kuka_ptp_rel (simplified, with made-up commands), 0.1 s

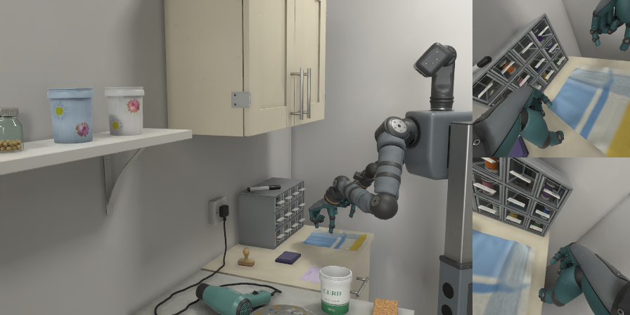R joints 74 5 -110 77 42 -39 73, 459 127 79, -7 14 -99, 87 50 1, 36, tips 15 12 124, 15 82 125, 6 43 74, -10 40 66, -22 39 60. L joints -37 24 19 132 19 -60 25, 300 306 80, 6 -6 -100, -95 -32 -3, 36, tips 15 -12 125, 15 -82 125, 6 -44 74, -10 -40 66, -22 -39 59. Torso joints 817. Camera -1285 1166 621, 94 -30 -15, -31 -95 -1

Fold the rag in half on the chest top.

R: PTP_REL {A1 0.24, A2 -1.11, A3 -1.76, A4 -2.33, A5 3.22, A6 3.64, A7 -3.96}
R: GRIP(36.1)
L: PTP_REL {A1 1.18, A2 -3.27, A3 -0.89, A4 -0.26, A5 -4.16, A6 -1.36, A7 2.36}
L: GRIP(36.4)
